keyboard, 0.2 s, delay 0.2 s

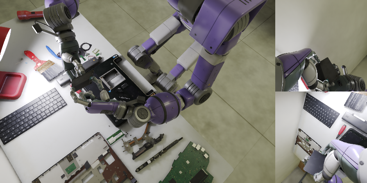R -149 582 336, 57 1 -82, -21 97 -13, 47, tips 13 5 123, 15 90 124, 7 44 74, -10 40 66. L -136 584 321, -61 -17 77, 73 26 63, 45, tips 16 -7 120, 15 -89 118, 7 -44 64, -10 -42 57. Base. Camera 788, 7 89 45, 100 -8 0

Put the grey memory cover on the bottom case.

R> d1 s1 x17 thumb 0 2 -2 index 0 1 1 L> x16
